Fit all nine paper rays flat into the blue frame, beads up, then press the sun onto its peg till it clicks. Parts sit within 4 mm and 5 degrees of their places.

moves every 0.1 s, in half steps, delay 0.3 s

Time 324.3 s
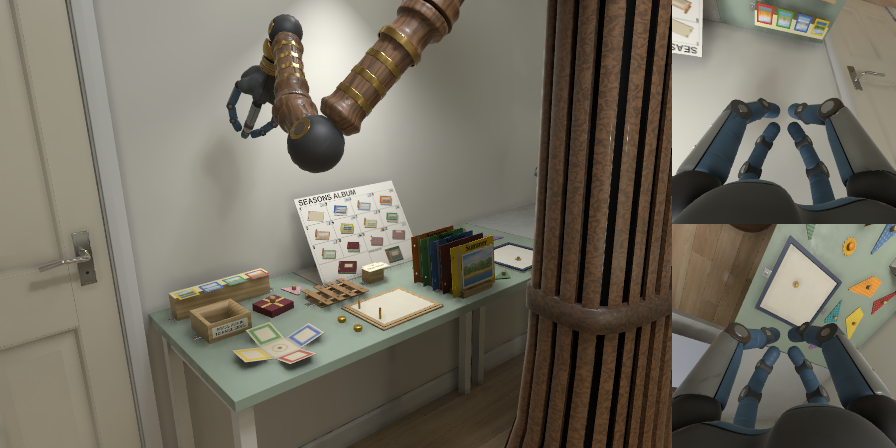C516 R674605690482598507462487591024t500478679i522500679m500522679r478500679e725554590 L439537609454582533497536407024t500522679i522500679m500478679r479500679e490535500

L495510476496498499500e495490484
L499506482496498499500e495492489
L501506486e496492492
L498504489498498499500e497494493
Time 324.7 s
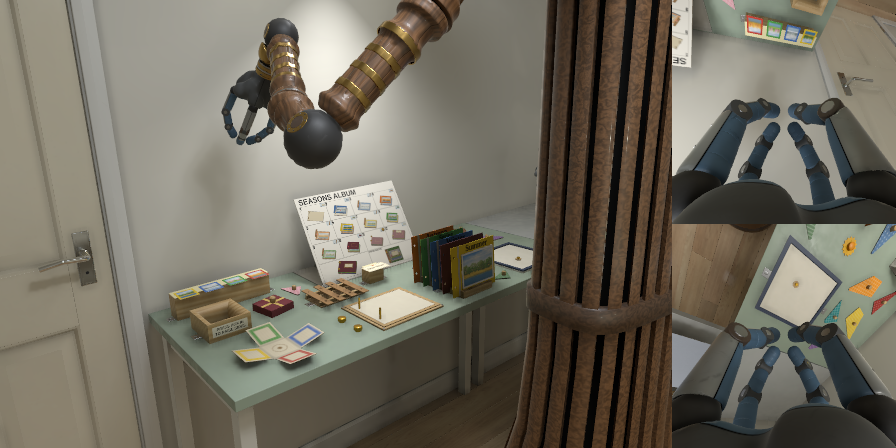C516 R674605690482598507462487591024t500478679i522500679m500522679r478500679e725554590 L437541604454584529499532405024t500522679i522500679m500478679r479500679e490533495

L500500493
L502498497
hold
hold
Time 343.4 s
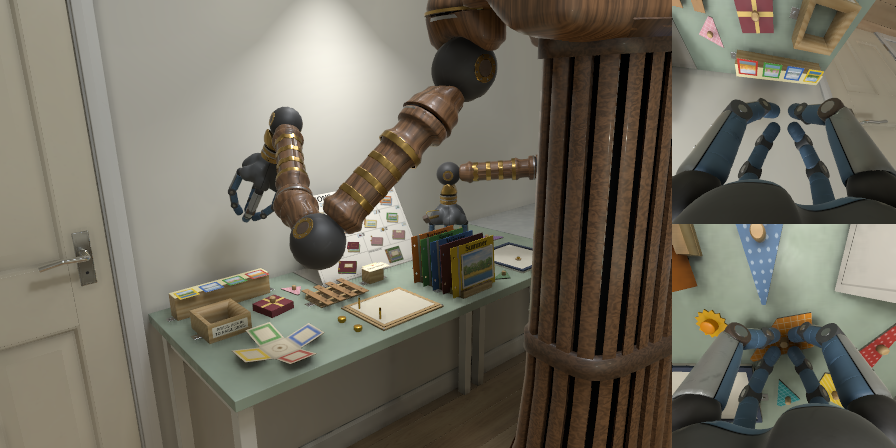C516 R592661702500600500514500599023t500479678i522500679m500521679r479500679e690577669 L436592601454585527501531405024t500522679i522500679m500478679r479500679e490581493

Rt500504500i496500500m500495500r504500500
Rt500499500i495500500r505500500
Rt500501499i498500499m500499499r502500499
Rt500506497i491500495m500492495r509500495
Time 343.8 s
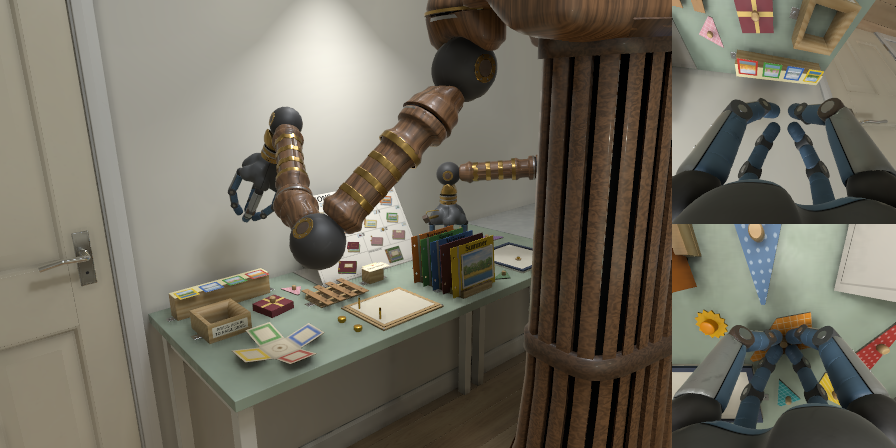C516 R592661702500600500515500599012t500484679i516500679m500516679r484500679e690577669 L436592601454585527501531405024t500522679i522500679m500478679r479500679e490581493

Rt500513493i484500490m500485490r516500490 L503498500
R502500497t500515492i480500487m500480488r520500487
R504490498m500481488
R506476499
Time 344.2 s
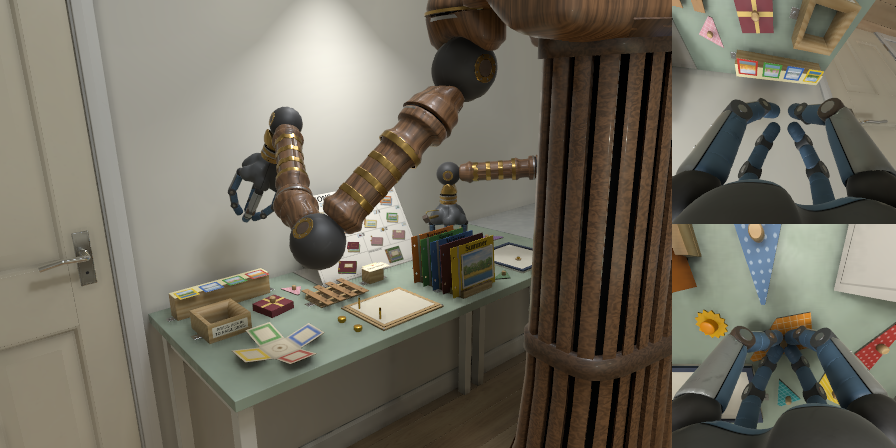C516 R592661702500600500515500599009t500485678i515500679m500514678r486500679e690577669 L436592601454585527501531405024t500522679i522500679m500478679r479500679e490581493

R515460496
R530450492500504500500
R553452489500508500500e551490495
R574460487500512500500e568492485
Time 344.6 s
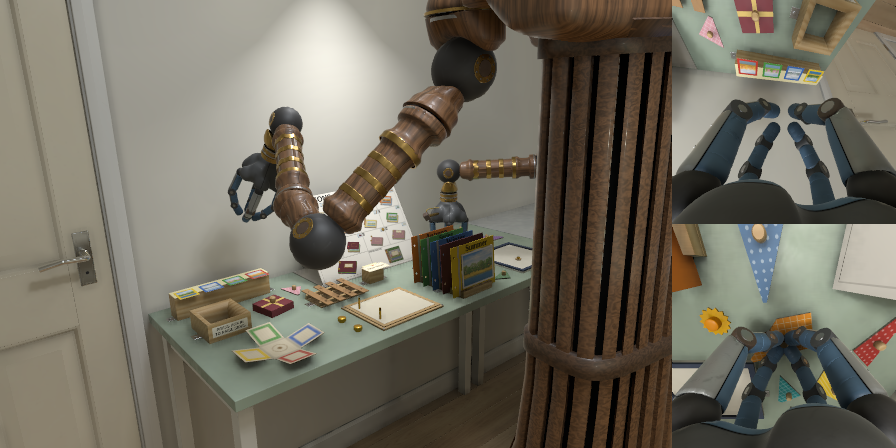C516 R594657702500600500515500599008t500486678i514500678m500513678r487501678e693576669 L436592602454585527501531405024t500522679i522500679m500478679r479500679e490581493

R586476483497512500500e573500471
R590492481497512500500e574504462
R590504481498512499500e571504457
R585510482500510497500e563504457
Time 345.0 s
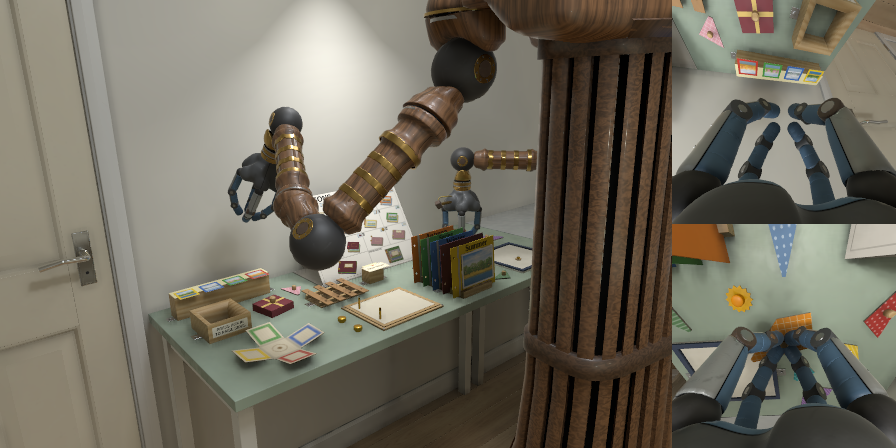C516 R608648699499600500522500597008t500486678i514500678m500513678r487501678e708575665 L437592601454585527501531405024t500522679i522500679m500478679r479500679e490581493

R568518485498510499500e548506461
R551524488498508499500e534506470
R532524493
R517520497500502500500
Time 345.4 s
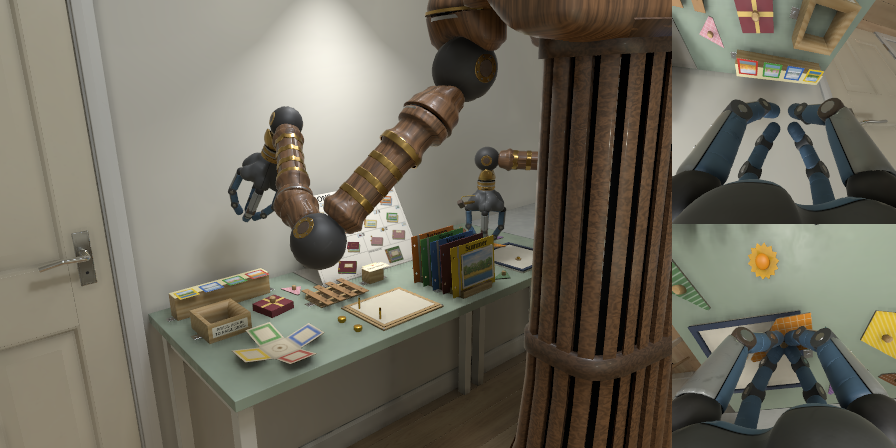C516 R627651695499600500531500595008t500486678i514500678m500513678r487501678e723576654 L437592601454585527501531405024t500522679i522500679m500478679r479500679e490581493

R507510497500502500500
R502502497
hold
hold
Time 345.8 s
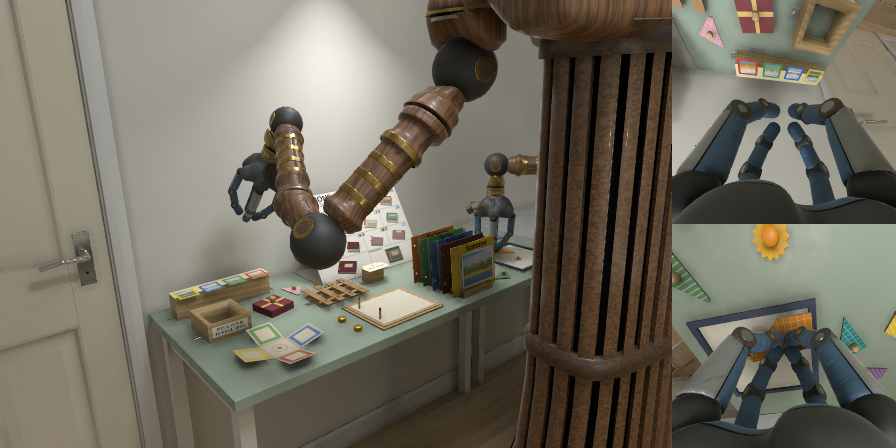C516 R631655695499600500533500594008t500486678i514500678m500513678r487501678e726577651 L437592602454585527501531405024t500522679i522500679m500478679r479500679e490581493

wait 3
R504508498500502497500i481499488m500482489r519498488
R506516499497502493500
R504516498
R503512500
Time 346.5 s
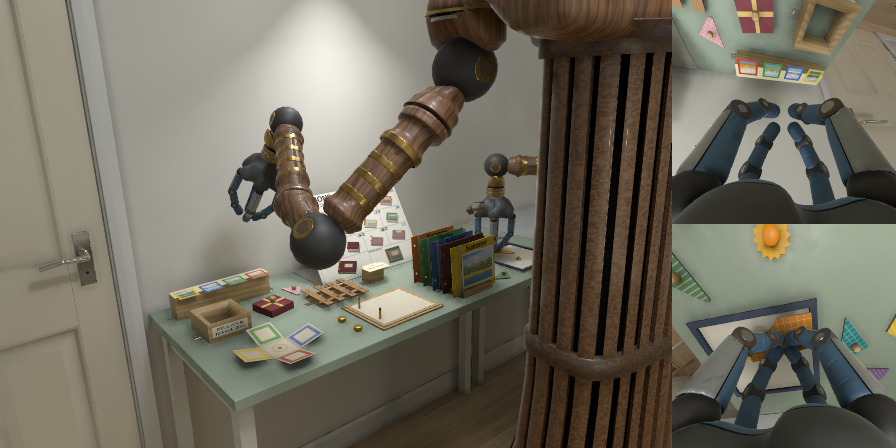C516 R631655694500600500533500594008t500486678i514500678m500513678r487501678e725578651 L437592601454585527501531405024t500522679i522500679m500478679r479500679e490581493

R501508498
R501506498
R501504498
R500502500
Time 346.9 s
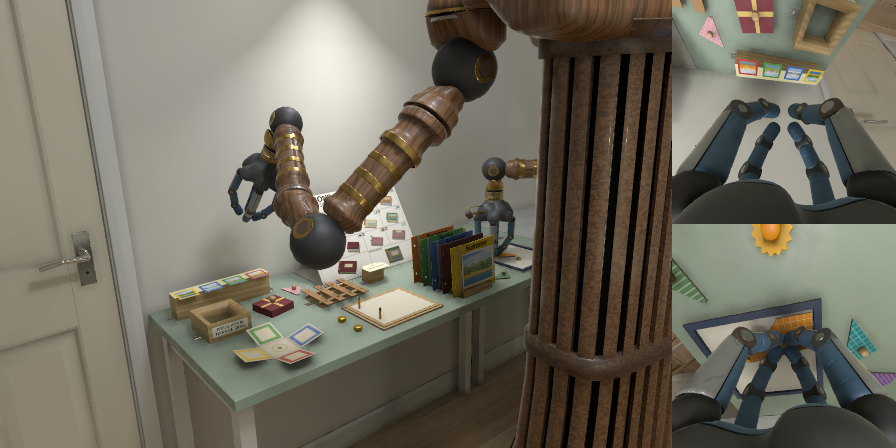C516 R631659694503600499534500594008t500486678i514500678m500513678r487500678e724578651 L437592602454585527501531405024t500522679i522500679m500478679r479500679e490581493

R500500500502500501500
R498500499502500504500
hold
R501500498500500503500
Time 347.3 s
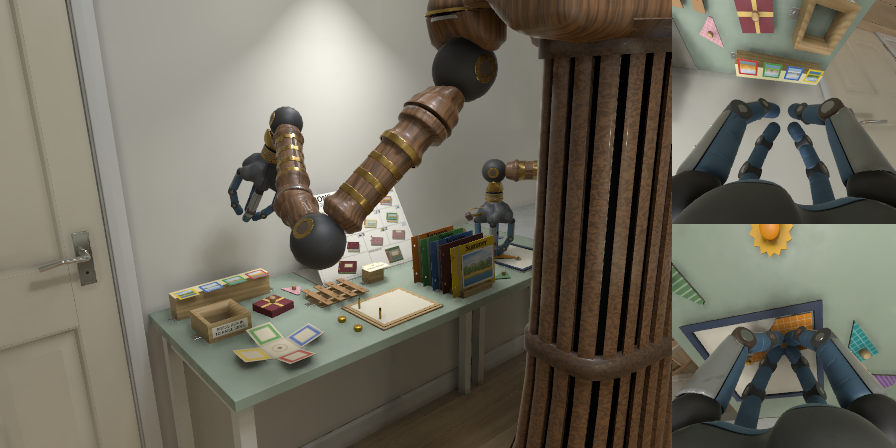C516 R631660694503600499534500594008t500486678i514500678m500513678r487500678e724579651 L437592601454585527501531405024t500522679i522500679m500478679r479500679e490581493

hold
hold
R500502497
hold
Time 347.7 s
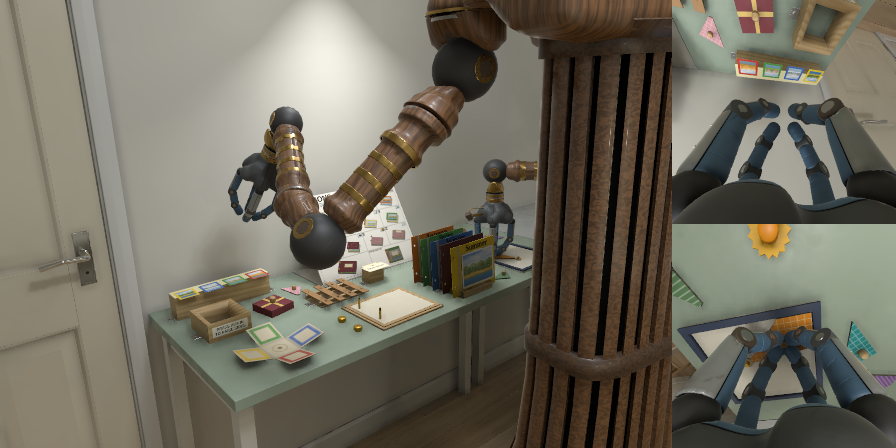C516 R631660694500600500534500594008t500486678i514500678m500513678r487500678e724579650 L437592601454585527501531405024t500522679i522500679m500478679r479500679e490581493

R501502498
hold
hold
hold
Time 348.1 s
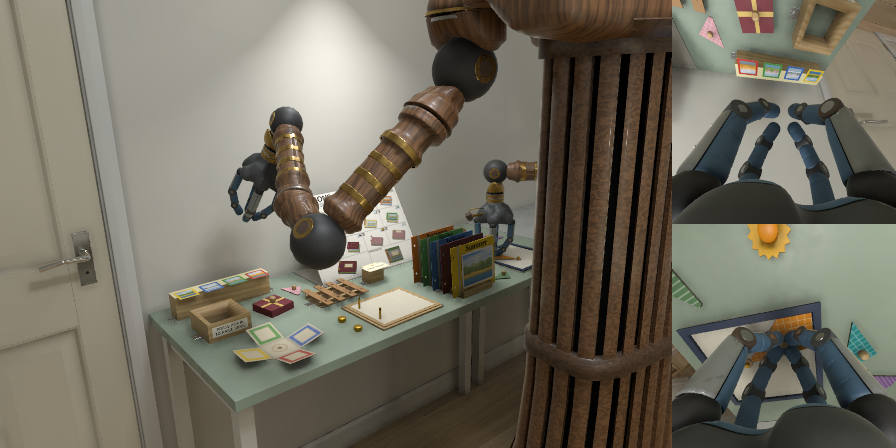C516 R631660694500600500534500594008t500486678i514500678m500513678r487500678e724579650 L437592601454585527501531405024t500522679i522500679m500478679r479500679e490581493

hold
R501500498t500507496i490499494m500491495r510499494
Rt500501500i499500500m500499500r501500500
Rt500499500i501500500m500501500r499500500
R501498498t500498500i502500500m500501500r498500500
Rt500498499i502500499m500502499r498500499
Rt500497499i502500499m500502499r498500499
Rt500495500i504500500m500506500r495500500
Ri504500501
hold
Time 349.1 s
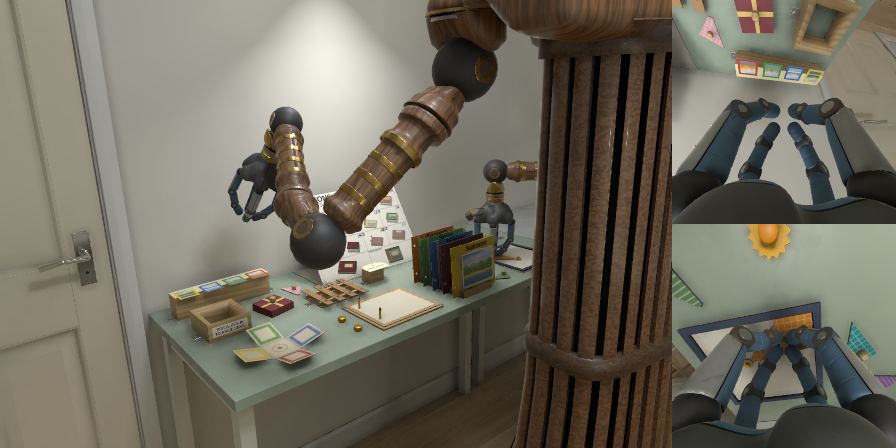C516 R631660694500600500534500594013t500483678i517500678m500516678r484501678e724579650 L437592602454585527501531405024t500522679i522500679m500478679r479500679e490581493

Rr498499501
R503496500i501500500
R502488501
R499478504502502501500
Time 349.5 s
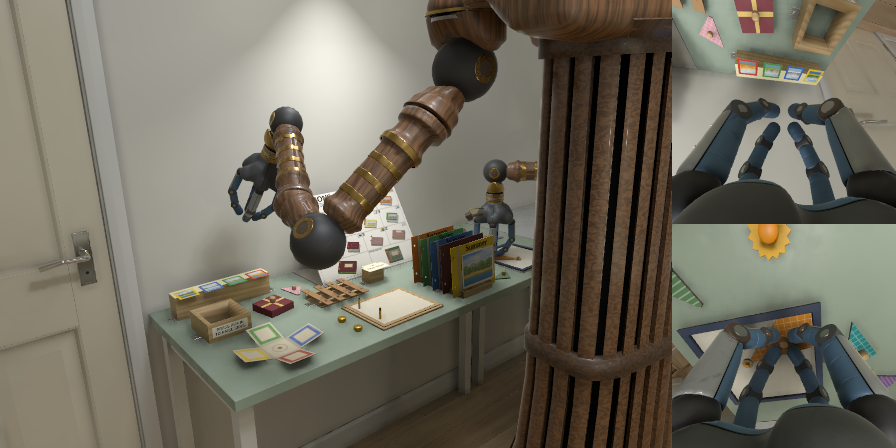C516 R631660694500600500534500594023t500478678i521500679m500521678r479500678e724579650 L437592601454585527501531405024t500522679i522500679m500478679r479500679e490581493

R494466518508504503500
R489460536514506505500e501488513
R481462550527510510500e506494502
R477468562540512517500e513508482
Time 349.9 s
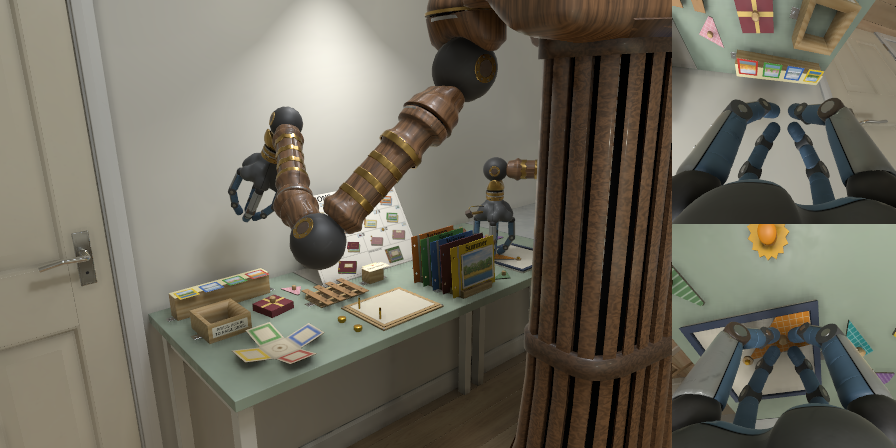C516 R630656695500600501535499594024t500478678i521500678m500521678r479500679e725579650 L437592601454585527501531405024t500522679i522500679m500478679r479500679e490581493

R475470568543512519500e509516474
R474470573540512519500e500518480
R471470580527512514500e480510503
R469470587509512509500e460498535
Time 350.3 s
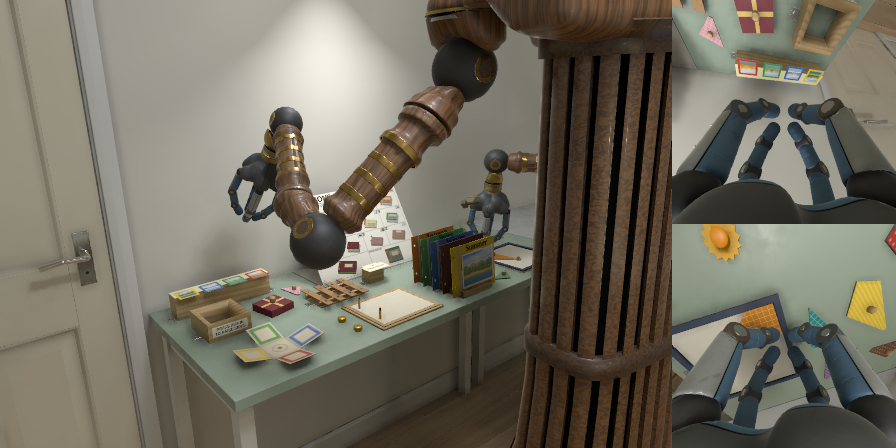C516 R625649709492597524543482589024t500478678i521500679m500521678r479500679e726579648 L437592602454585527501531405024t500522679i522500679m500478679r479500679e490581493

R468470588490512503500e441478568
R471472585476512495500e425458589
R472472576467510491500e412444597
R476474564463510490500e405436594
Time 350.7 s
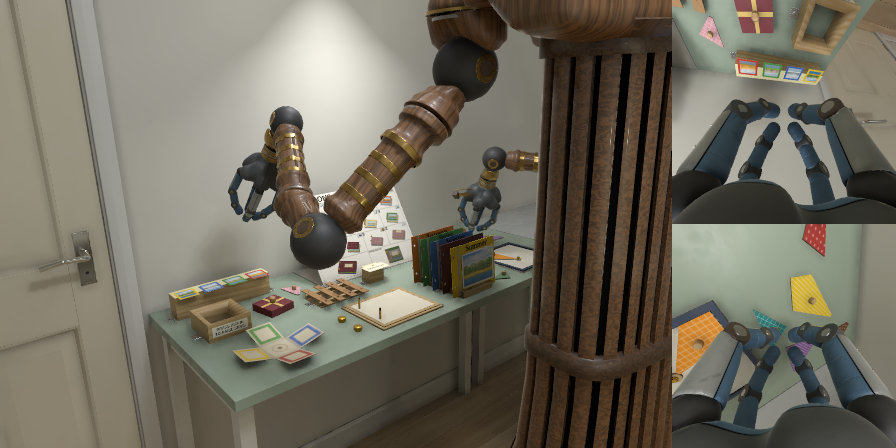C516 R618642728487592537553475581024t500478678i521500679m500521678r479500679e718578656 L437592601454585527501531405024t500522679i522500679m500478679r479500679e490581493

R479474556465510490500
R481476553471508492500
R484482543482506494500
R490486527492504497500
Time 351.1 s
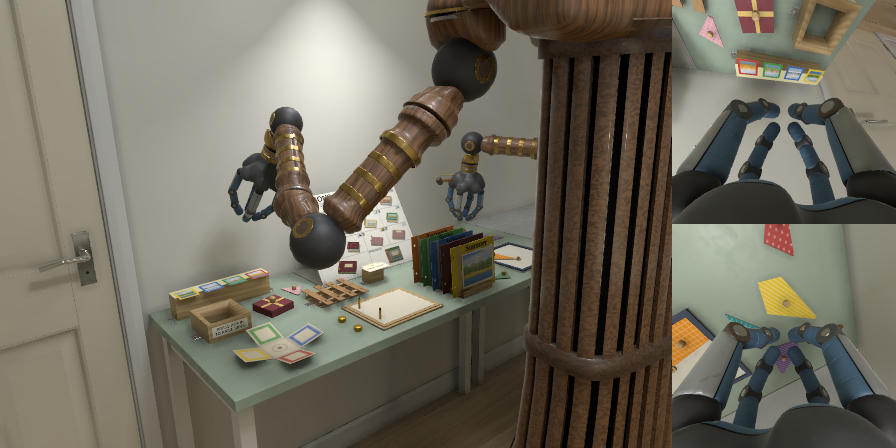C516 R612637744496599512558492581024t500478678i521500679m500521678r479500679e698565676 L437592602454585527501531405024t500522679i522500679m500478679r479500679e490581493

R496492512498502499500
hold
R503498500
hold
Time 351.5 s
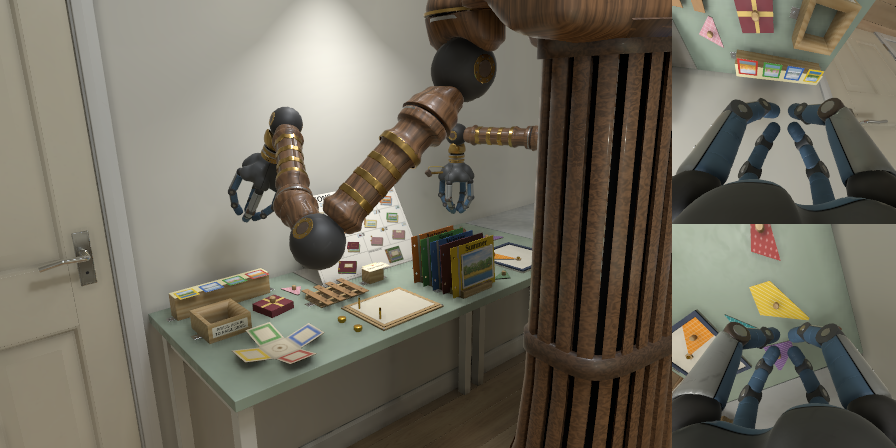C516 R609633751500600499561501579024t500478678i521500679m500522678r479500679e687558682 L436592602454585527501531405024t500522679i522500679m500478679r479500679e490581493

hold
R499514494
R493530490
R489548485e483516493
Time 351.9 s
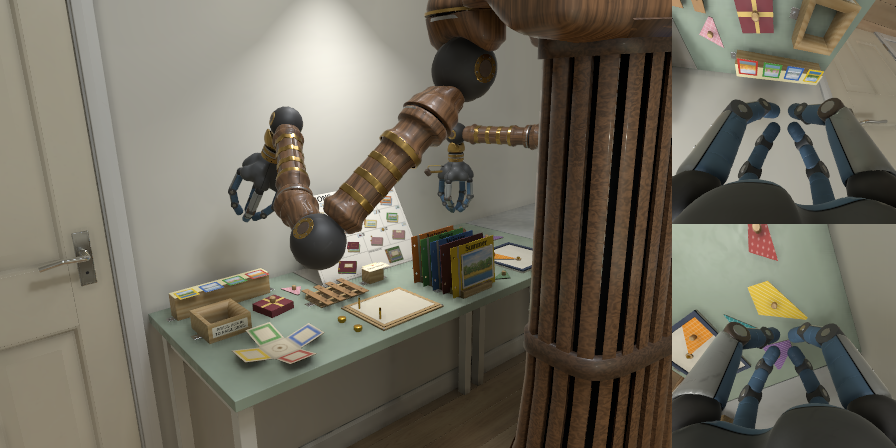C516 R609633752500600500562500579024t500478678i521500679m500521678r479500679e687558682 L437592601454585527501531405024t500522679i522500679m500478679r479500679e490581493

R485562479e480522490
R485572477e476530485
R485574477e473530486
R490564483e477524488
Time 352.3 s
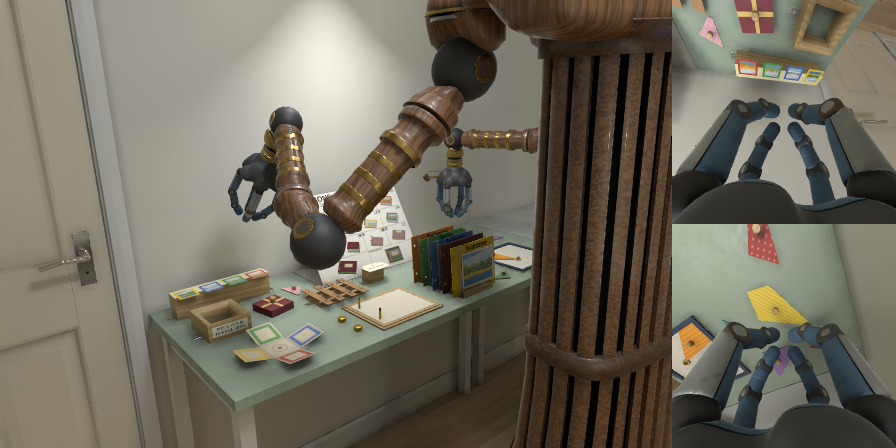C516 R607642749500600500562500579024t500478678i521500679m500522678r479500679e684563680 L436592601454585527501531405024t500522679i522500679m500478679r479500679e490581493

R494550491e480518490
R499536494e482512494
R502524497
R503510500
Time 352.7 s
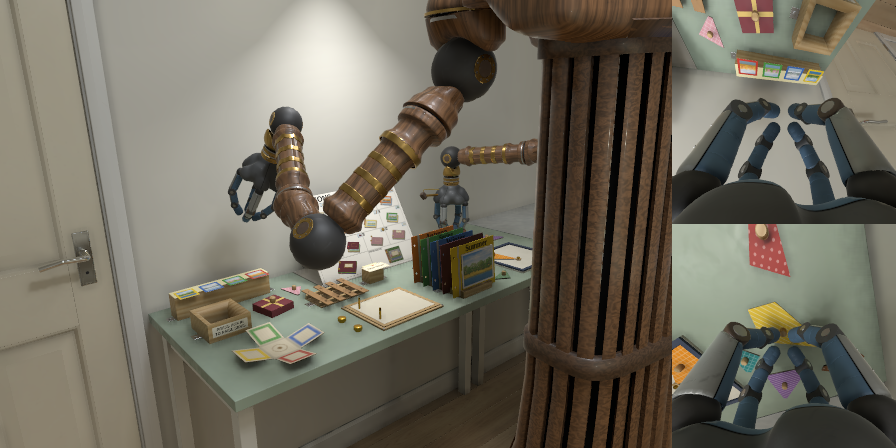C516 R604657746500600500562500579024t500478678i521500679m500521678r479500679e680568677 L436592601454585527501531405024t500522679i522500679m500478679r479500679e490582493

hold
Rr499501500
Rt500500501
Ri501500501r498501501
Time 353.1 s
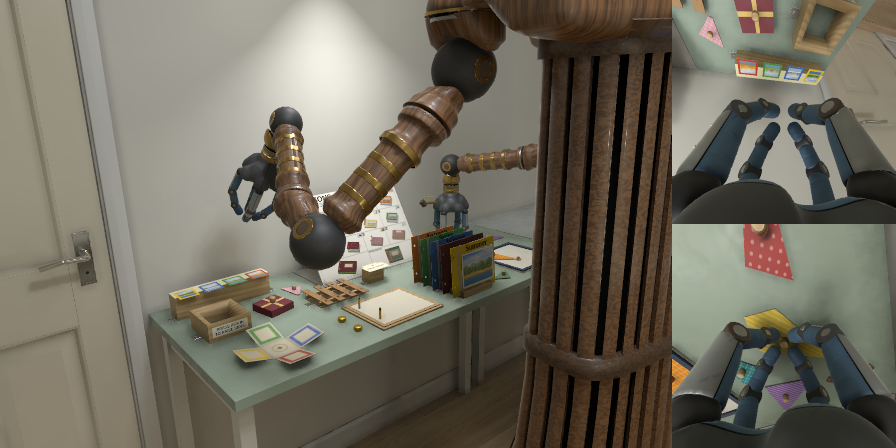C516 R603661745500600500562500579024t500478678i521500678m500521678r479499679e679569676 L437592601454585527501531405024t500522679i522500679m500478679r479500679e490581493

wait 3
Rt500505500i495500500m500496500r504500500
R503502500500498500500r505500500
Rt500505500i495500500
Rt500505500i495500500m500496500r505500500
Rt500505500i495500500m500496500r505500500
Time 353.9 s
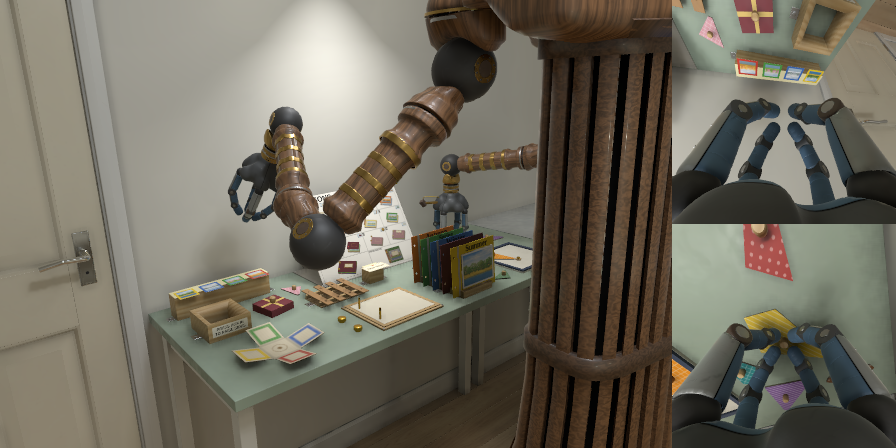C516 R603661745500600500561500579017t500483679i518500679m500519679r481500679e679569677 L436592601454585527501531405024t500522679i522500679m500478679r479500679e490582493

Rt500499500i500499500m500496500r505500500
Rt500503498i496499498m500497498r504500498
Rt500508495i488499493m500490494r511500493
Rt500515492i480500488m500484490r517500489
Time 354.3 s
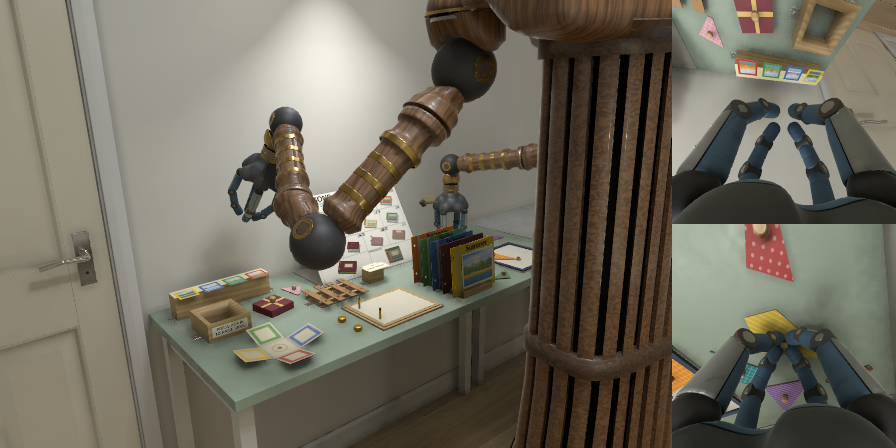C516 R603661745500600500561500579011t500486680i515501680m500516679r485500680e679569677 L436592601454585527501531405024t500522679i522500679m500478679r479500679e490581493

R503500500t500515491i479500486m500481488r520500487
R504488498i479500488m500482489
R507474497502494501500i480499488
R510466493504480501500r519499488
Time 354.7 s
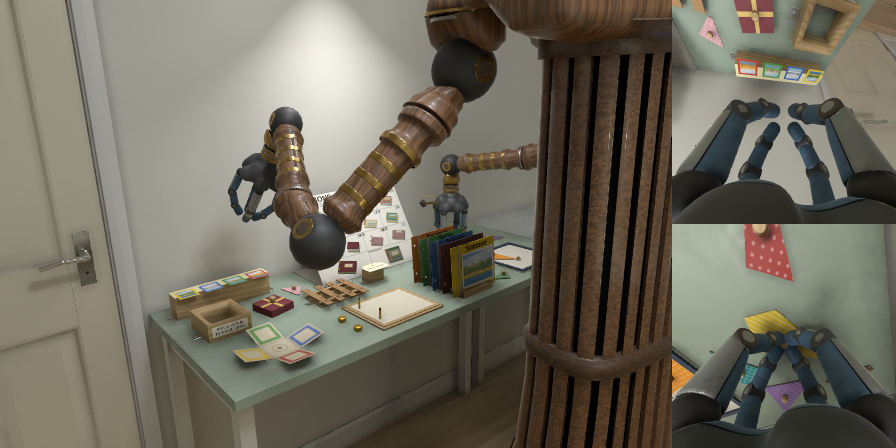C516 R603662745500600500561500579008t500487678i514501678m500515678r486500678e679569677 L436592601454585527501531405024t500522679i522500679m500478679r479500679e490582493

R517466487504466501500
R522472484509456501500e546490498
R524478480513450502500e556492494
R525482479516450502500e559498486
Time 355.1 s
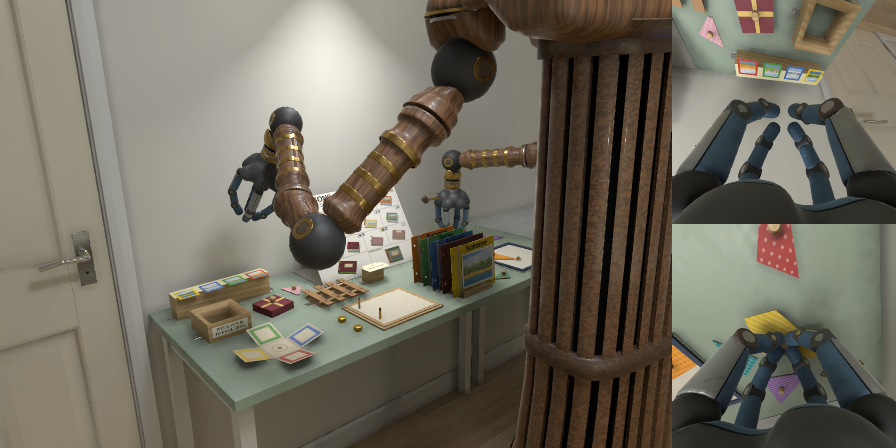C516 R605655744499600502548498587008t500487678i514501678m500515678r486500678e685568676 L436592601454585527501531405024t500522679i522500679m500478679r479500679e490582493

R527486480519450501500e560500482
R526488482520452500500e560498482
R524488480521452498500e559494483
R525488479522452496500e557490482
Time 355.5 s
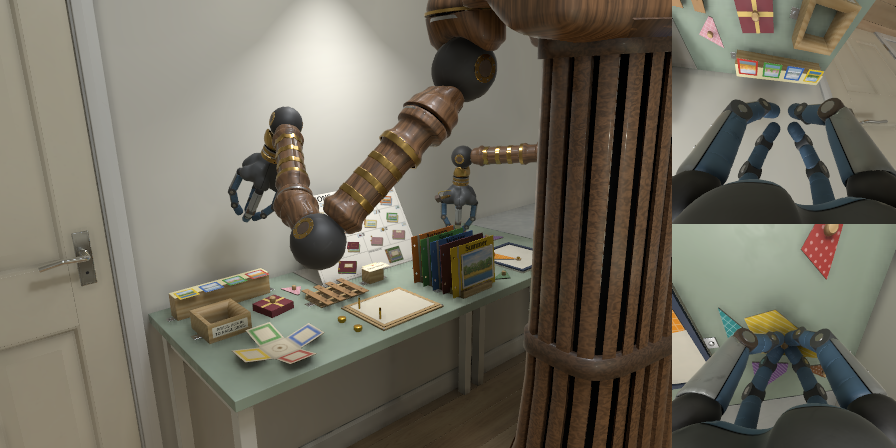C516 R610651740495599515511486598008t500487678i514501678m500515678r486500678e700568673 L437592601454585527501531405024t500522679i522500679m500478679r479500679e490581493

R527490480524454495500e556484484
R526494477521454491500
R526496477518452489500
R528496478517452487500
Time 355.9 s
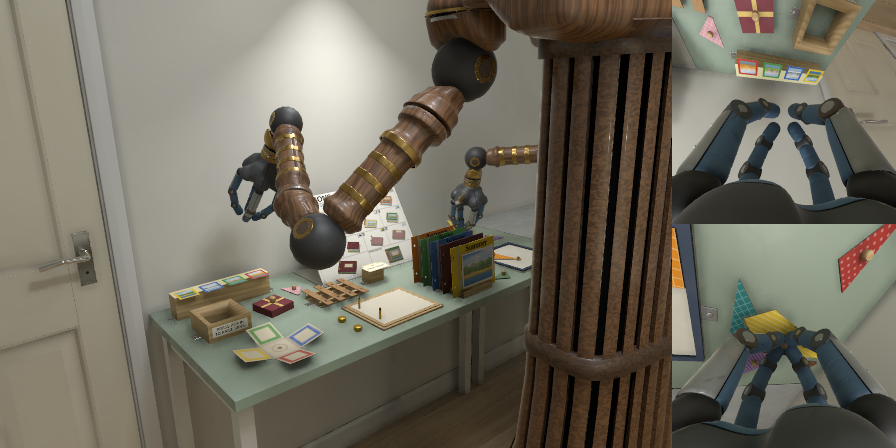C516 R616649736489594531470467590008t500487678i514501678m500515678r486500678e714565669 L437592601454585527501531405024t500522679i522500679m500478679r479500679e490581493

R530496480515454483500e534458507
R528496478510452480500e524448518
R528498478506452477500e518444520
R528498478506452477500e514442522
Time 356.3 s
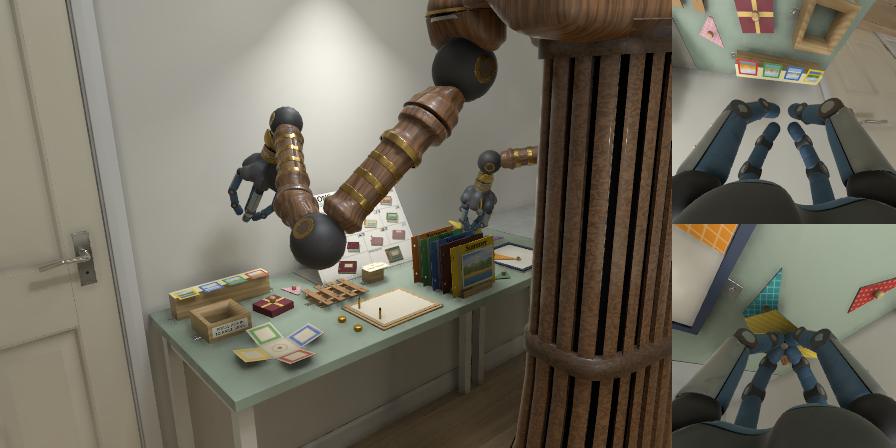C516 R622648732487591539436463567008t500487678i514501678m500515678r486500678e724559667 L437592601454585527501531405024t500522679i522500679m500478679r479500679e490582493

R528498478505452479500e511442523
R528498478504452478500
R528498478504452478500
R527498480501452478500
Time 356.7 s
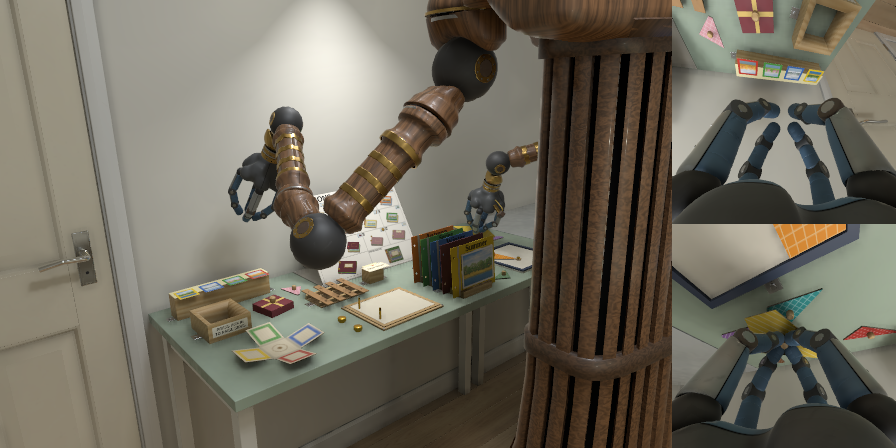C516 R627648728488591539413472540008t500487678i514501678m500515678r486500678e729546671 L437592602454585527501531405024t500522679i522500679m500478679r479500679e490582493

R527498480496452478500
R527500480492452477500e478428534
R526500482489454477500e471422536
R526500482485454479500
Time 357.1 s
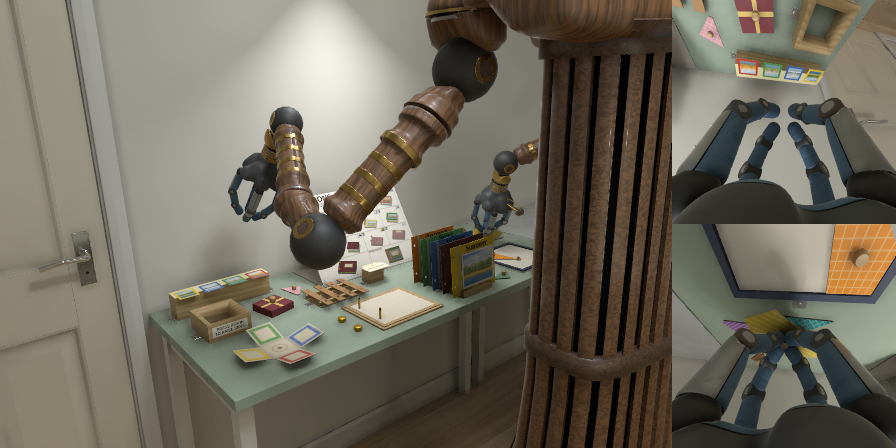C516 R633648723490593536401488504008t500487678i514501678m500515678r486500678e730532676 L437592602454585527501531405024t500522679i522500679m500478679r479500679e490581493

R526500482484452481500
R526500484483452483500e477456518
R525502483482452484500e491488506
R526506482479452488500e505510496
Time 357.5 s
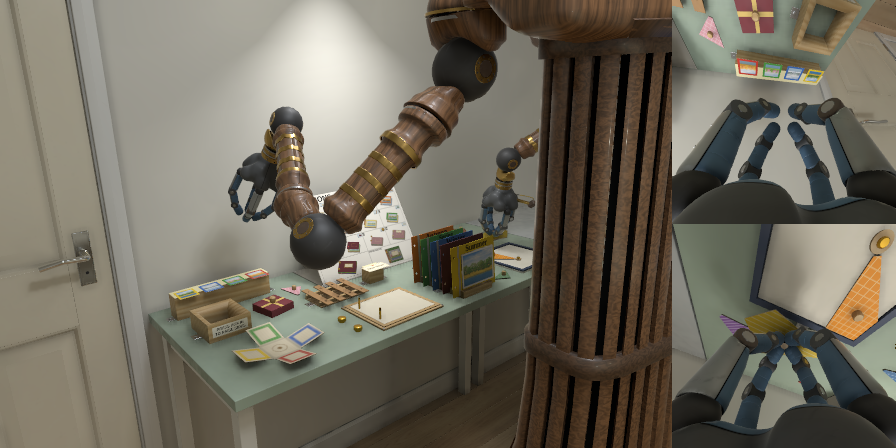C516 R639649719494597524406502467008t500487678i514501678m500515678r486500678e724516683 L437592602454585527501531405024t500522679i522500679m500478679r479500679e490581493

R527506480481450489500e500502500
R526508482484450491500e500502500
R523508482486450495500e510516493
R522510484490456497500e510516493
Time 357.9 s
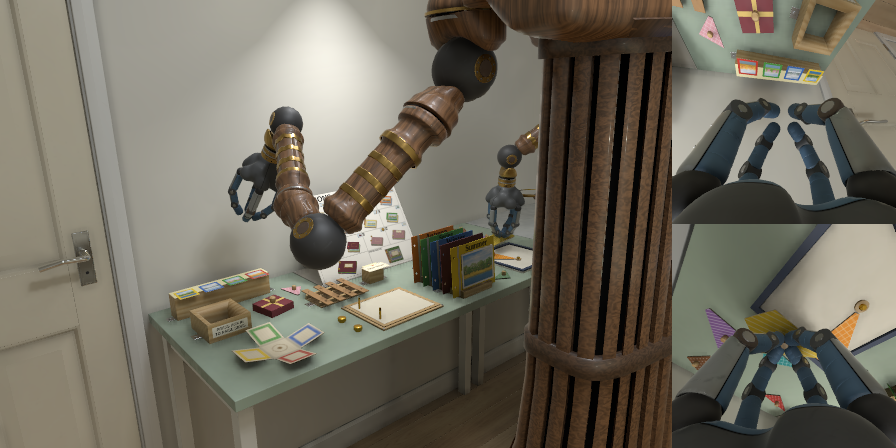C516 R645650714498600508425504434008t500487678i514501678m500515678r486500678e724515683 L437592602454585527501531405024t500522679i522500679m500478679r479500679e490582493

R518512486494464498500e501508498
R513514489498472499500
R509514491500482500500
R505506496500492500500t501513492m501482489r519498488
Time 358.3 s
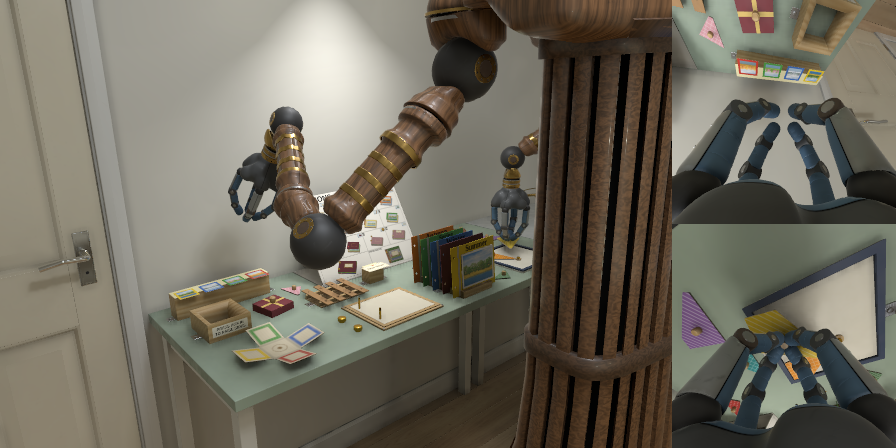C516 R650652711500600500451500413008t500487678i514501678m500515678r486500678e726517681 L437592602454585527501531405024t500522679i522500679m500478679r479500679e490581493

hold
hold
hold
hold
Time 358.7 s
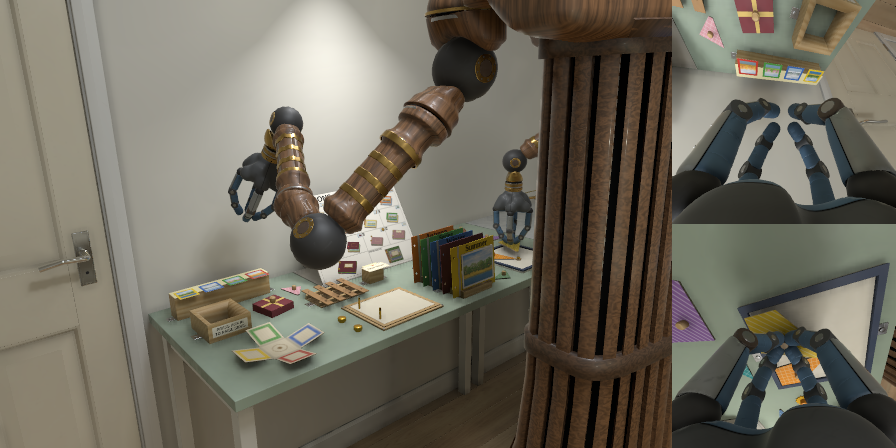C516 R651654710500600500459500409008t500487678i514501678m500515678r486500678e726517681 L437592602454585527501531405024t500522679i522500679m500478679r479500679e490581493

R501500498
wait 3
R501506496498498499500e494516501
R500516493497498498500e497530498
R501516496e502532494
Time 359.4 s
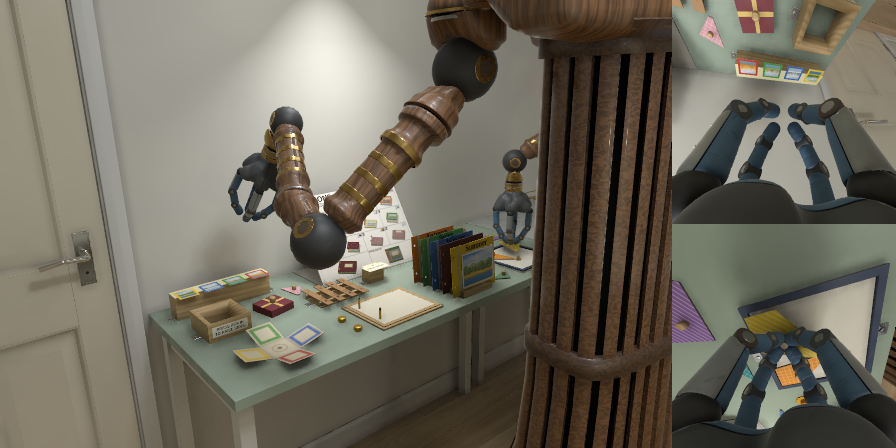C516 R651655710500600500459500409008t500487678i514501678m500515678r486500678e726518681 L437592602454585527501531405024t500522679i522500679m500478679r479500679e490581493

R502512497e503532492
R502510497500500500500
R500508497
R500504500
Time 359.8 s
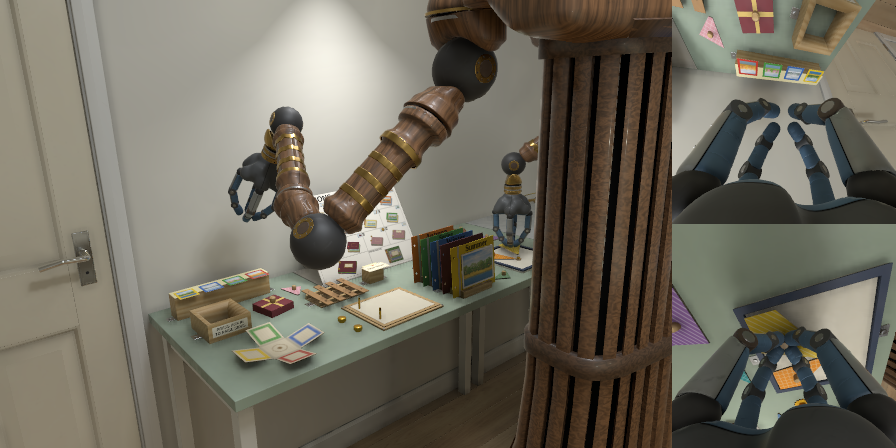C516 R651658709501600498460499409008t500487678i514501678m500515678r486500678e727524680 L437592602454585527501531405024t500522679i522500679m500478679r479500679e490581493

hold
R502500501
R502500501503500500500
Rt501513492i479499487r519497488
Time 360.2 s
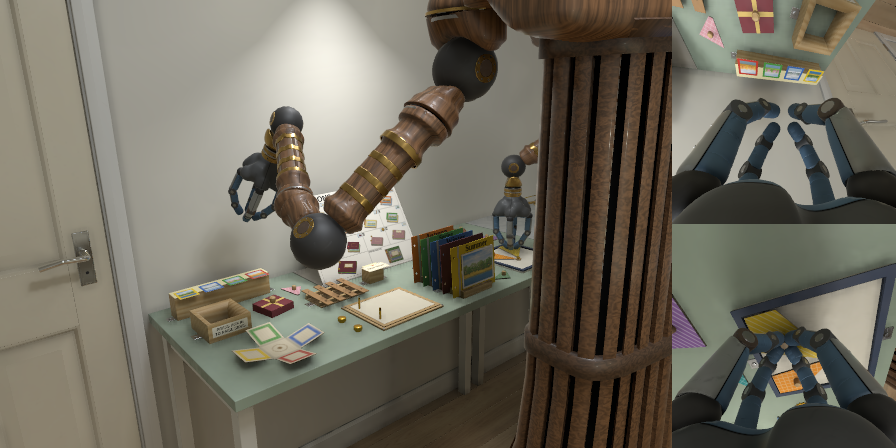C516 R651660709501600498460498409008t500487678i514501678m500515678r486500678e727525679 L437592602454585527501531405024t500522679i522500679m500478679r479500679e490581493

R503498500503500500500
R503500500
hold
hold
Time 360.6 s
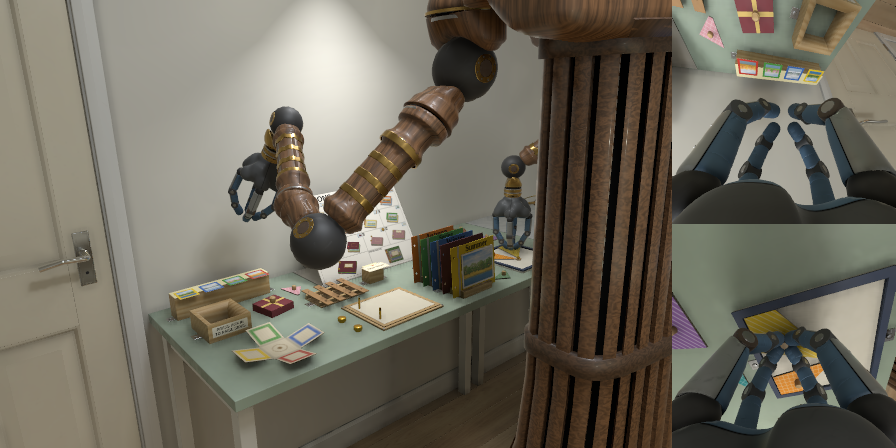C516 R651660710501600499459500409008t500487678i514501678m500515678r486500678e727525679 L437592602454585527501531405024t500522679i522500679m500478679r479500679e490581493

R503502500
hold
hold
hold
hold
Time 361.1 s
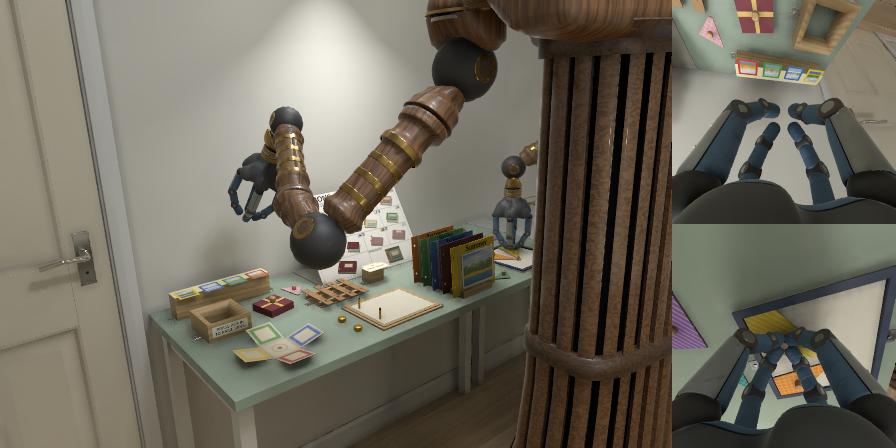C516 R651660710501600500460500409008t500487678i514501678m500515678r486500678e727525679 L437592601454585527501531405024t500522679i522500679m500478679r479500679e490581493

hold
R503500500t500507497i489499494m500490495r510499495
Rt500499500i499500500m500499500r501500500
R503498500i501500500m500501500r499500500
Rt500498500i501500500m500501500r498500500
Rt500498499i502500499m500502499r498500499
R501498498t500497499i503500499m500502499r498499499
Rt500494500i506499500m500506500r494499500
Rm500506500
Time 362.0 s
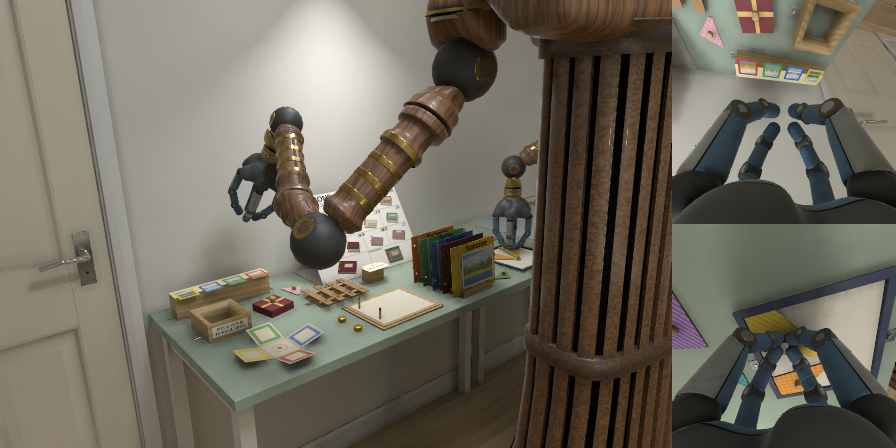C516 R651660710501600500459500409013t500485679i516501679m500517679r484501679e727525679 L437592602454585527501531405024t500522679i522500679m500478679r479500679e490581493

Rm500504501r496500501
Rm500500501
hold
hold
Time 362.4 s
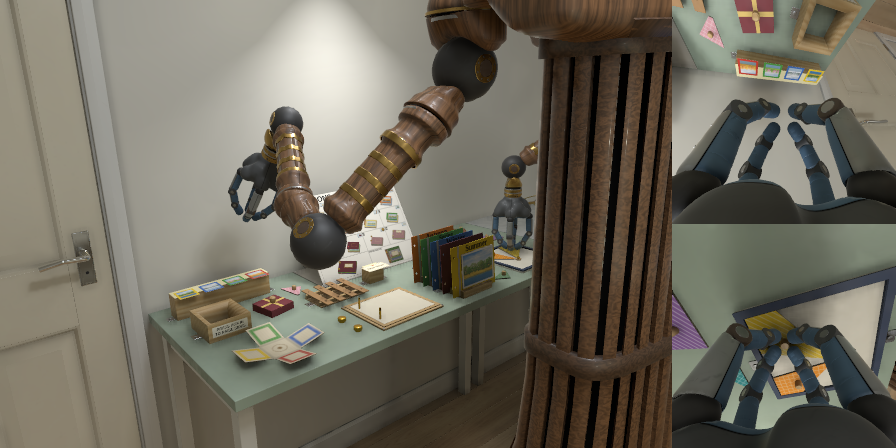C516 R651660710501600500459500409024t500479678i522500679m500523679r478500679e727525679 L437592602454585527501531405024t500522679i522500679m500478679r479500679e490581493

R498498499
hold
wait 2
R501488498
R499476502502500501500
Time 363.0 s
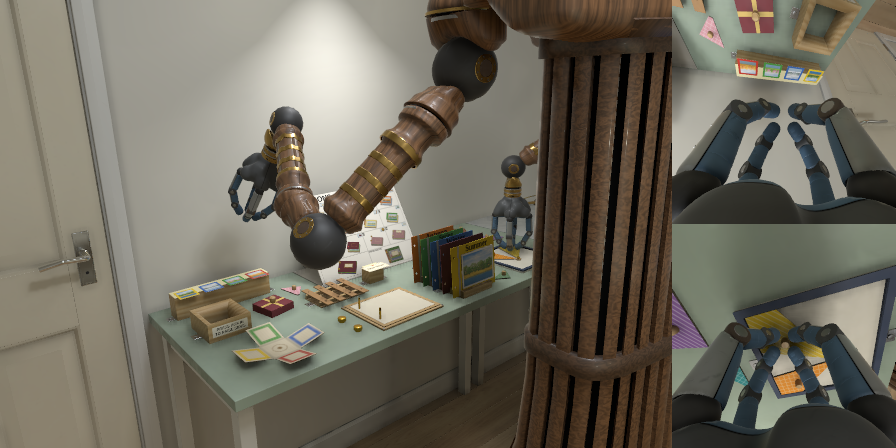C516 R651660710501600500459500409023t500479678i522500679m500522679r478500679e727525680 L437592602454585527501531405024t500522679i522500679m500478679r479500679e490581493

R492462521508502503500
R485452541515504503500
R478452561528504506500
R472456576537506507500
